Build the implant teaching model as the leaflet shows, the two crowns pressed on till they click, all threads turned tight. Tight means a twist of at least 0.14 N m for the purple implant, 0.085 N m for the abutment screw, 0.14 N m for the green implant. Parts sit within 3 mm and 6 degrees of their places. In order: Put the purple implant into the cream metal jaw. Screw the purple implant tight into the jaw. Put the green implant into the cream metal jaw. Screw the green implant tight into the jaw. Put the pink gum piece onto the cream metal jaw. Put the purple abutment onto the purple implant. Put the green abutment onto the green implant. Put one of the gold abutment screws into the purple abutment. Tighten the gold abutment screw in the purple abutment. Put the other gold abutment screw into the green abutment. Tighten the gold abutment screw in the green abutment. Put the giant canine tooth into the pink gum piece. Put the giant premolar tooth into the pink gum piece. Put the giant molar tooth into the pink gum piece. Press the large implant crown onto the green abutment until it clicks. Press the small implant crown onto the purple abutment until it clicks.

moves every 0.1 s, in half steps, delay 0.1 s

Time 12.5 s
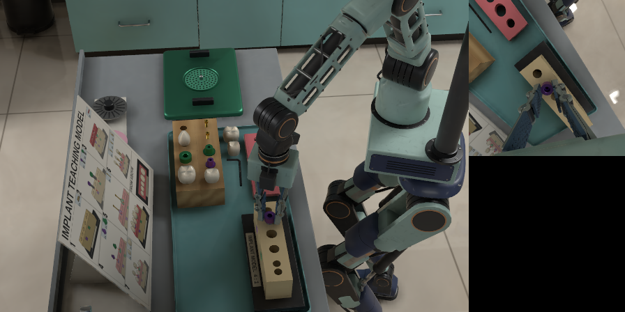C545 R525802506500600501595500470024e583688555

hold
R500500500500500500500
hold
hold
hold
R500500500500500500500
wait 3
R500498500500496500510
R500498500500486500500
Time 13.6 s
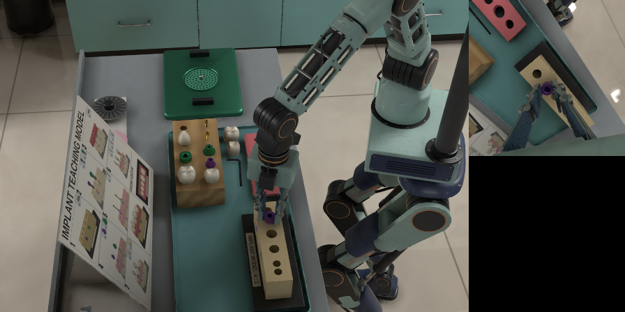C545 R525802506500600500595500469024e583688555

R502498499500450500500
R502500499500412500500
R498500501500396500500
R498500501500394500500
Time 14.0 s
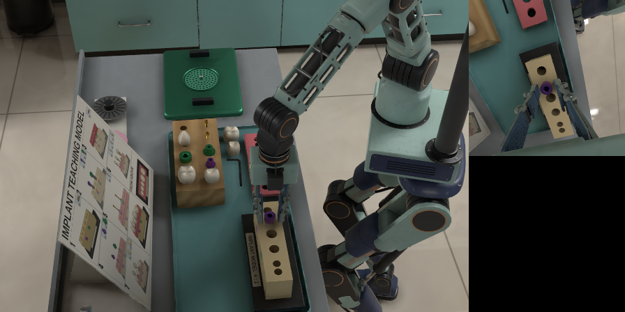C545 R525802505500600500599500516034e582688557

R500500500500394500500
R500500500501392502500
R500500500501394502500
R500500500500394500500
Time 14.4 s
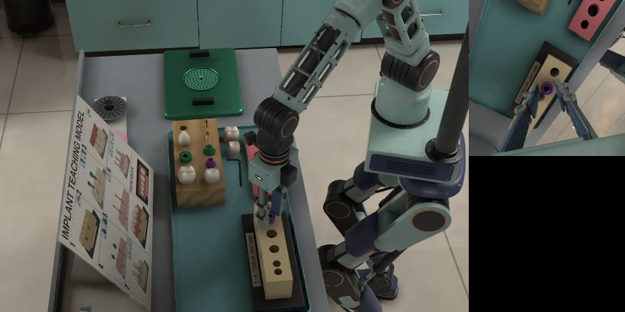C545 R525802505500600500555500583034e578688560

R500500500500394500500
R500500500502392499500
R500500500502394499500
R498500501500394500500
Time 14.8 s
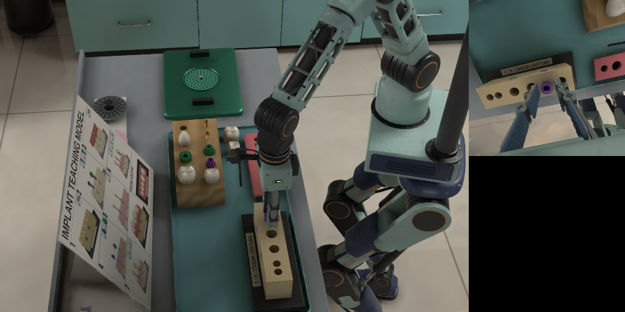C545 R525801505500600500477500597034e575688563

R500500500500394500500
R500502500500394500500
R500502500501394502500
R501500502501394502500
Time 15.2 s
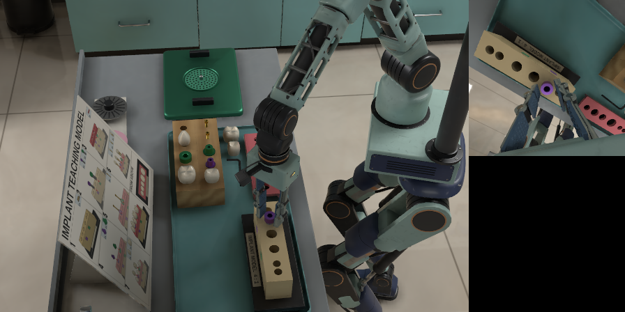C545 R525802505500600500414500550034e571689567

R500500500502392499500
R500500500502394499500
R499500498500394500500
R500500500500394500500
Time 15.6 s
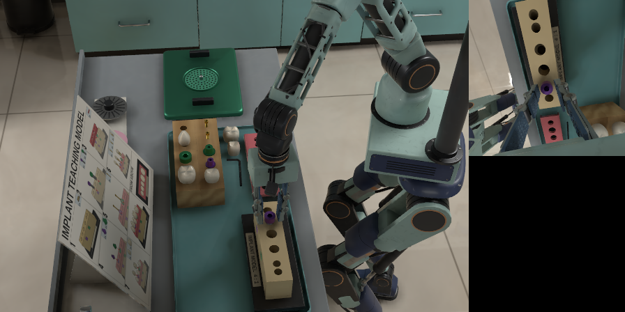C545 R525801505500600500404500470034e567690570

R500500500500394500500
R500500500501392502500
R501502502501392502500
R500502500502394499500
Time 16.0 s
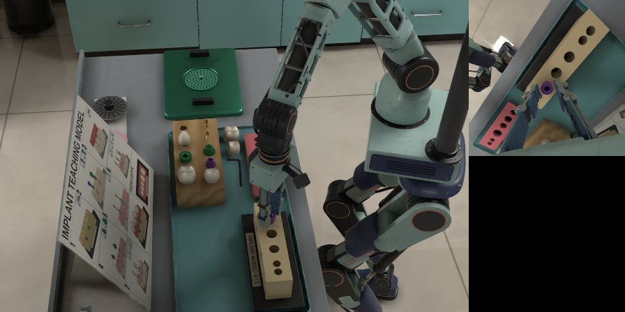C545 R525801505500600500457500410034e563691574

R498500501502394499500
R500500500500400500500
R500500500500440500500
R500500500500480500500
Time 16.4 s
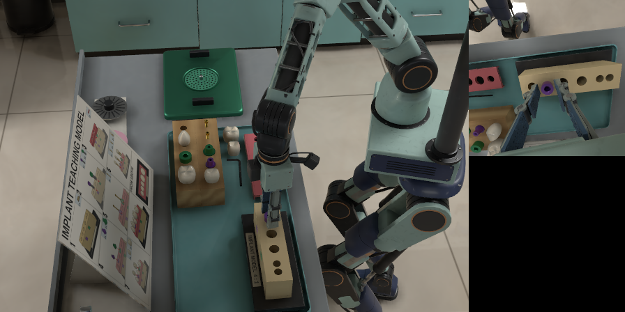C545 R525801505500600500530500404034e557694578

hold
hold
R500500500500502500466
R500500500500512500500
R500500500500550500500
